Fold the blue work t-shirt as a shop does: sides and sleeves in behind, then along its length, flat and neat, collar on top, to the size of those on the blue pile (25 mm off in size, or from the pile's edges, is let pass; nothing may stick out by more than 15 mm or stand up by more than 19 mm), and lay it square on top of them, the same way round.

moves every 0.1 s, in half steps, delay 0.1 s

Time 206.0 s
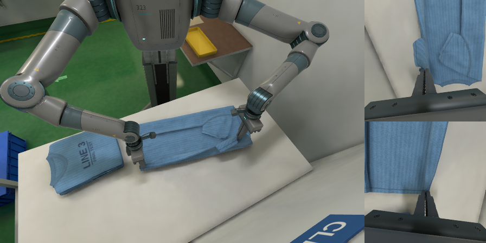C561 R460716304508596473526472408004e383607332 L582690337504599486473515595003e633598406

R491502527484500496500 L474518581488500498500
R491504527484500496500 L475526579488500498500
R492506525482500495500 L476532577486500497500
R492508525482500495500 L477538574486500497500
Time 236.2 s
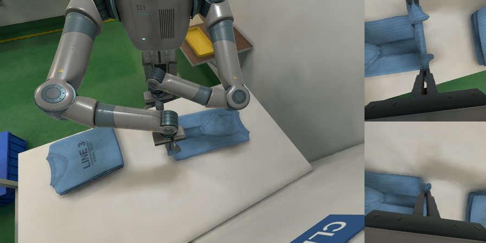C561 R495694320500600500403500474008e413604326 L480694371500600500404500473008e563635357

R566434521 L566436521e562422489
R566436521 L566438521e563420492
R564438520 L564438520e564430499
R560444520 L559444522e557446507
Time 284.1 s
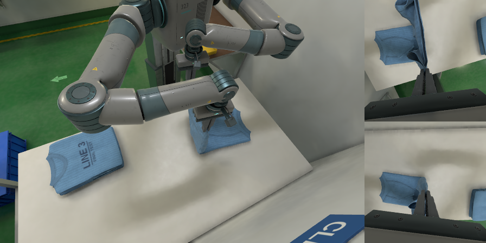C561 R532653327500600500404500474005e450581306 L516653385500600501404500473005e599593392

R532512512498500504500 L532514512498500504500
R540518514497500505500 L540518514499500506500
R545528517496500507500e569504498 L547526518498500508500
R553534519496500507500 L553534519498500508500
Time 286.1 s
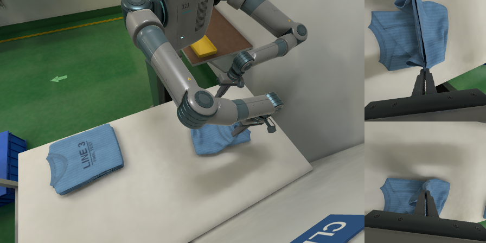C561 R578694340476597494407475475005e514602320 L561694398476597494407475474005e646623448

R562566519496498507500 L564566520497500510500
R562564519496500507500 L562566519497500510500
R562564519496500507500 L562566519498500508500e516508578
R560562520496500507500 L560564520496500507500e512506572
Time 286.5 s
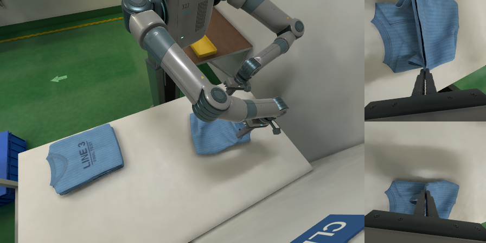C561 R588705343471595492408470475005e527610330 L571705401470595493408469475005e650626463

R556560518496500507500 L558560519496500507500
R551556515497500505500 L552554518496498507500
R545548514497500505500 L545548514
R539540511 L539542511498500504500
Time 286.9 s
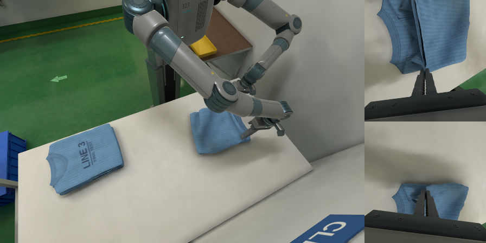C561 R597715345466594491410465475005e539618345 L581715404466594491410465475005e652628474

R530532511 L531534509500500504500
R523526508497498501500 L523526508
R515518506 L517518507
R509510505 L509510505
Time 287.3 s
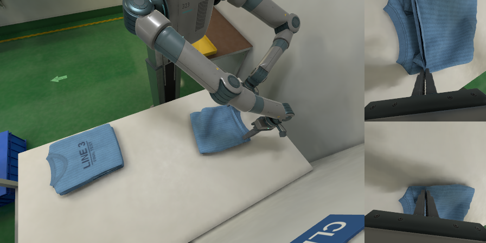C561 R603721347465593491410464475005e548624360 L586721405464593491411463475005e652629480

R503504504499500502500 L505506503
hold
hold
hold
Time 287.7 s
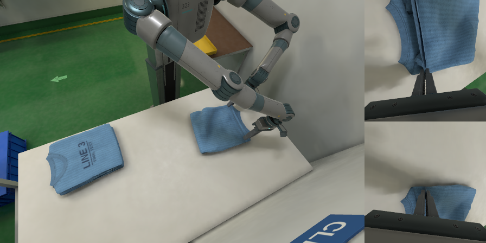C561 R604722347464593490411463475005e550625364 L588722406464593491411463475005e652629480

hold
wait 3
R491496500 L494498499
R489496499
hold
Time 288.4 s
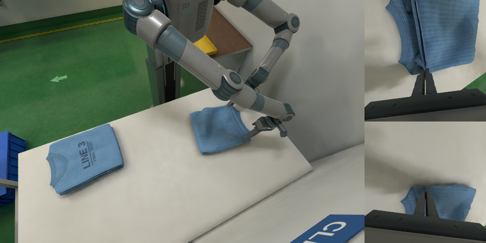C561 R604722347464593490411463475005e550625364 L587722405464593491411463475005e652629480

hold
hold
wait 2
R493494501 L496496500
R491490500 L494492499
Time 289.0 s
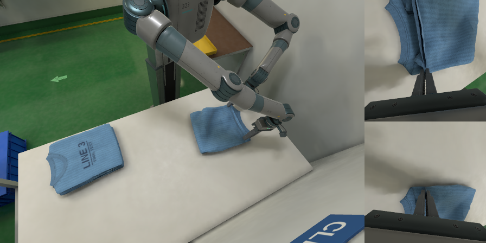C561 R603722347464593490411463475005e549625362 L587722405464593491411463475005e652629480

R488484498 L490486497
R483478498501500498500 L486478497
R478470495 L479470496499500497500
R471464494502500496500e471470438 L474462493
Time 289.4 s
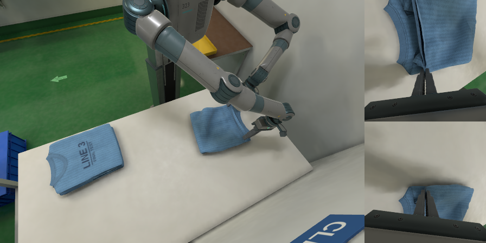C561 R602719347464593490410463475005e548624359 L586720405464593491411463475005e652629479

R468454492502500496500 L468454492500500496500
R462446491502500496500 L464448490502500496500
R455438490502500496500 L456440489502500496500e502480458
R449432489502500496500 L450432488502500496500
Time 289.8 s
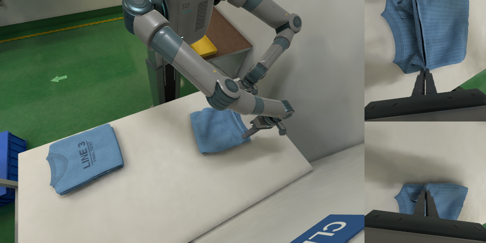C561 R597712345467594490410465475005e540616344 L581712403466594491410465475005e652627475

R444426487503500495500 L447428486503500495500
R440424485 L442426486
R439424484502502496500 L440424485503502495500
R439424484502502496500e442446438 L439424484
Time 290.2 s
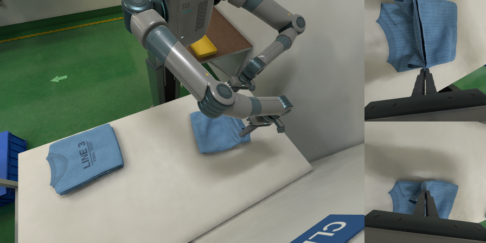C561 R589702343469595491409468475005e532610334 L573702401469595492409468474005e652624469

R438426486502502496500 L439426484502502496500
R436426485502500496500 L439428484502500496500
R436428485502500496500 L436428485501500494500
R434428484502500496500 L434428484
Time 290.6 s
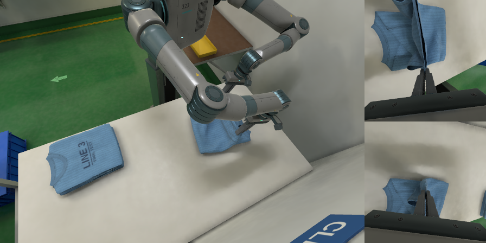C561 R580690341472596492408471475005e522601324 L564690399471595493408470475005e650621457

R432428483502500496500 L432430483500500496500
R431430482504500497500 L432432483502500496500e468462409
R431432482 L431434482502500496500e463460406
R429436481501500498500 L431436482502500496500e457458405
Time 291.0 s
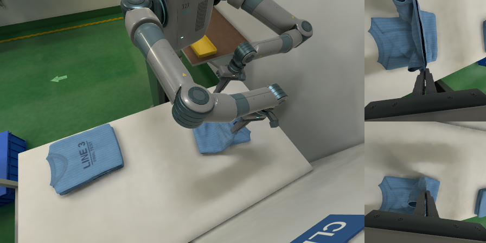C561 R568678338474596493407474474005e507593315 L553678395474596493407473474005e645615439

R429438481501500498500 L428438483e454464411
R426440482502500496500 L428440483501500498500e448468414
R424442481 L424442481501500498500
R422444482 L422444480
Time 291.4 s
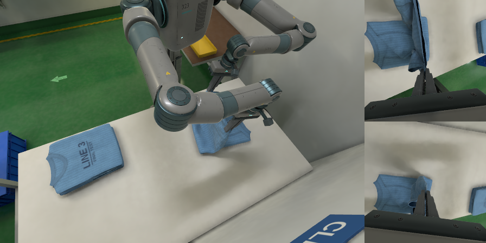C561 R559670335476597493407475474005e498588311 L543670393475597494407474474005e639610428

R420448481501500498500 L420448481501500498500
R420452481 L420452481
R418456480 L418456480499500497500
R416460479e414472487 L416460479
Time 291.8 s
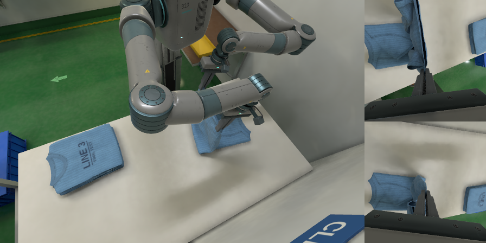C561 R546662331478597494406477474005e484583307 L530662389476597494407476474005e629605415

R414466480 L414466478
R412472479 L413472477
R410480478 L410482478
R410490478 L410490478
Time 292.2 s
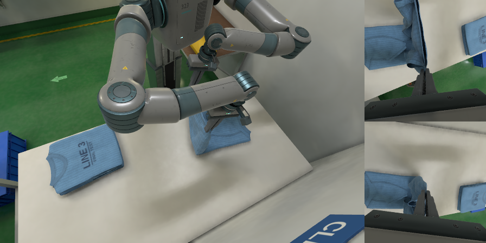C561 R532657328478597494406477474005e470579305 L517657385477597494406477474005e616601403

R410500478 L410502478
R412512479 L412514479499500502500
R418528480499500502500 L415528481
R423544483498500504500 L423542483498500504500
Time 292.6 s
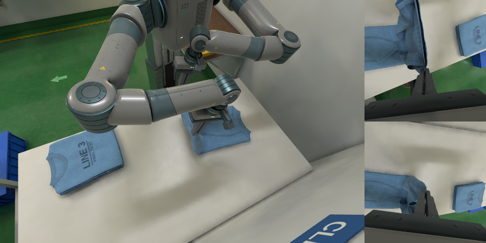C561 R518657324478597494406477474005e454580305 L503657381477597494406477474005e603601395

R438558486 L435556486498500504500
R449566489498500504500 L449566489498500504500
R465568493e476530503 L465570493498500504500
R477568497 L479568498
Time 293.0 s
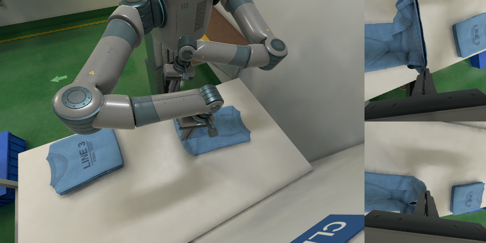C561 R508666321476597494407475474005e444585306 L492666379476597494407475474005e593607391

R487560500499500502500 L488562501
R493554501 L493554501
R497544501 L496544503
R499534502 L498536504
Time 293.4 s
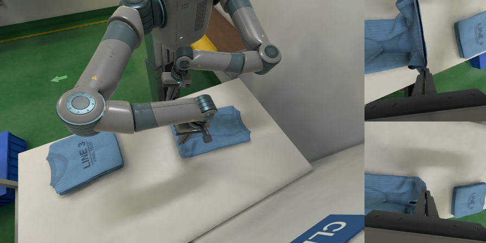C561 R506676320475597493407474474005e443589306 L490676378475597494407474474005e591614392

R498524504 L498524504
R500514504 L501516503
L501508503
R501502503
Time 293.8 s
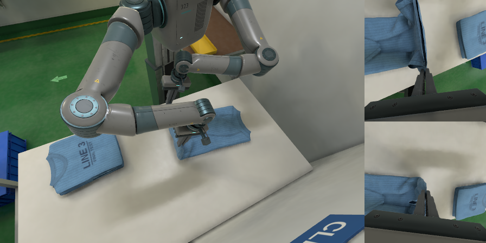C561 R505681320475597493407474474005e443592306 L490681378475597494407474474005e590617393

hold
hold
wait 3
R504498505 L502498505
R506498505
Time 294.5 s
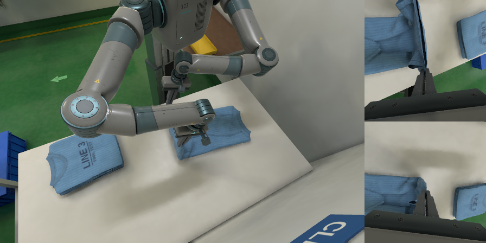C561 R506681320475597493407474474005e443592306 L490681378475597494407474474005e590618393

hold
L503498504
hold
hold
hold
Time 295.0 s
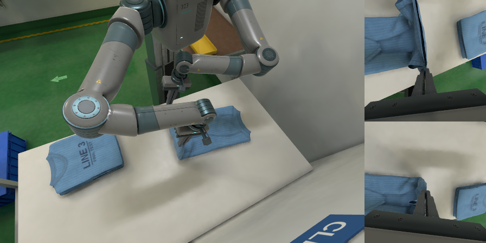C561 R506681320475597493407474474005e444592306 L490681378475597494407474474005e591618393

R501494503 L503496504
R504492505 L504492505
R511484506501500498500 L510486507
R516480508 L514480507501500498500
R522470509499500497500 L522472509
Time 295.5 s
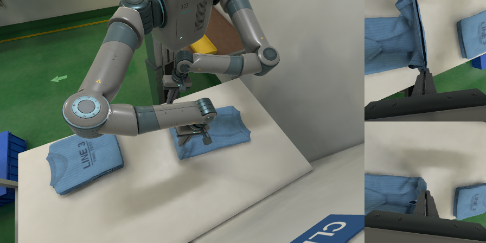C561 R507680321475597494407475474005e444592306 L491680378475597493407474474005e591617393

R528464510499500497500 L528464512502500496500
R536456512500500496500 L536456514
R545450514 L544450516500500496500
R553446519502500496500e541472494 L553446519500500496500e545452510
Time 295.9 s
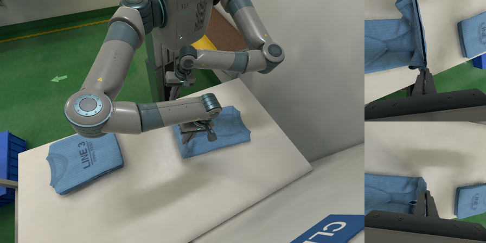C561 R512675322477597494406476474005e447590306 L496674380477597494407476474005e594614393

R561444521502500496500e554470496 L561446521501500494500
R571448523502500496500 L571448523
R577454524500500496500 L577456524
R581466526 L581466526
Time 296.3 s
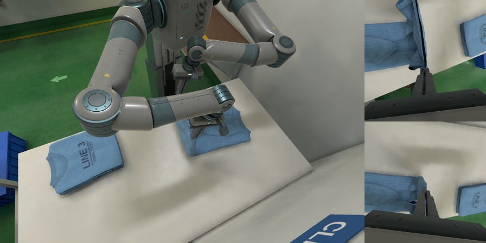C561 R523666325479598495406479474005e457585305 L507665383479598494406478474005e605605396

R585478526 L585480526
R586494529 L586496529
R586508529500500500500 L587510527
R585522528499500502500 L585524528
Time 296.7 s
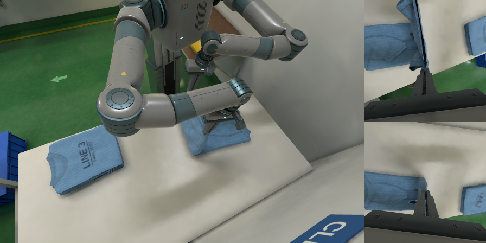C561 R535664328480598494406479474005e468584305 L519663386479598494406478474005e614603402

R581532526e596518514 L581534526501500503500
R579540525499500502500 L578542527
R576546524499500502500 L577546526500500504500
R573552524498500504500 L573550524
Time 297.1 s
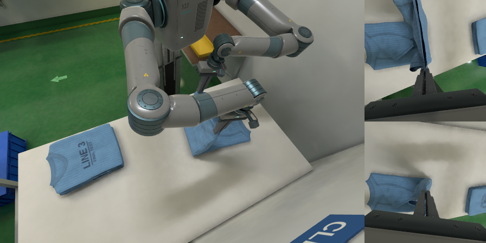C561 R548669332478597494406478474005e482586307 L532669390478597495406477474005e627606413

R571554523 L571554523498500504500
R569556523498500504500 L569556523498500504500
R568556522498500504500 L568558524498500504500
R568558522498500504500 L567560523498500504500
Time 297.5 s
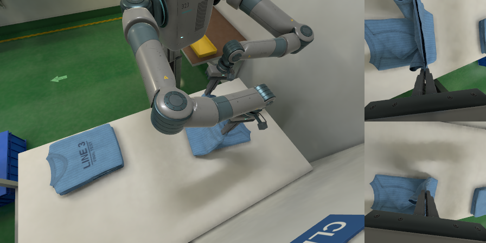C561 R561679335475597494407475475005e499594312 L545679393475597494407475474005e639614430

R566558521498498504500 L565560522497500505500
R566560521498498504500 L566562521
R564560520497500505500e583536548 L564562520497500505500
R564562520e581540551 L564562520e534518586
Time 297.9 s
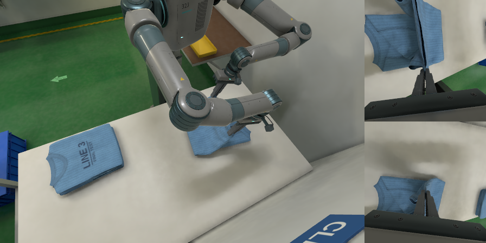C561 R570687338473596493407472474005e509599316 L554687396473596493407472474005e644618441

R562562519495500504500 L563562522499500506500
R562562519 L564562520
R561562521498498504500 L561562521499500506500
R562562519498500504500 L562562519497498505500
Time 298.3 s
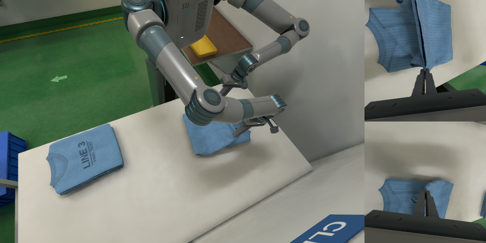C561 R580697341470595492408469475005e521605324 L564697399470595493408469475005e649621454

R562562519498500504500 L562562519
R562562519496500503500 L562562519498500504500
R562560519496500503500 L562562519498500504500
R558558519498500504500 L558558519498500504500
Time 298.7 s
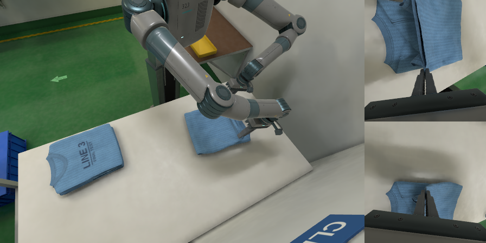C561 R592709344467594492409466475005e535615338 L576709402467594492409466475005e652624469

R553552516498500504500 L552554518498500504500
R545546514498498504500 L546546515498500504500
R538538513 L538540513498500504500e503502529
R531530509497498501500 L533530510
